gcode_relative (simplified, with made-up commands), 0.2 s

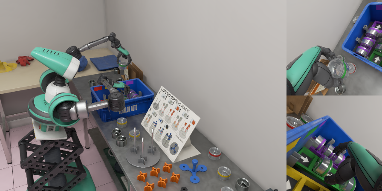R 542 65 95, 28 -6 -96, 96 5 28, 74, tips 15 3 125, 24 91 125, 7 91 125, -10 40 66, -21 39 59. L 623 252 263, -10 11 -99, -89 43 14, 60, tips 15 -9 125, 24 -83 125, 6 -85 125, -10 -43 56, -22 -42 51. Base. Camera -84 -1572 1059, 38 79 -49, 90 -43 1

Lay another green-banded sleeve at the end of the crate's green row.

T1 G91 G1 X-21.9 Y-6.7 Z14.4 A-8.5 B-1.7 C5.0 S73.9
T2 G91 G1 X20.3 Y-42.5 Z16.3 A0.8 B0.6 C1.6 S45.3
